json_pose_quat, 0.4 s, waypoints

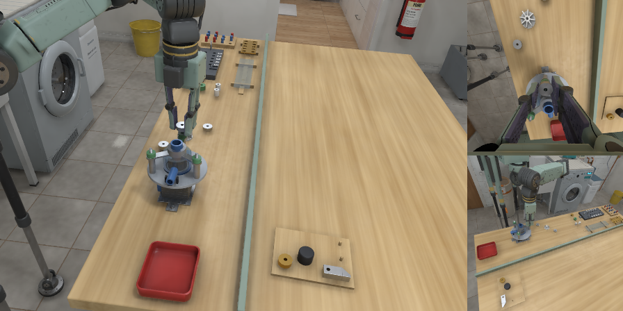R 646 -189 993, 0 0 -100, 92 -40 0, 23. Camera 617 -852 1413, 17 78 -60, 98 -16 6
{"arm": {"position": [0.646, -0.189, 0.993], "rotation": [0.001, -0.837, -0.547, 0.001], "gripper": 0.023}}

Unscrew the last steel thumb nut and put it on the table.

{"arm": {"position": [0.646, -0.189, 0.994], "rotation": [0.001, -0.783, -0.622, 0.002], "gripper": 0.000}}
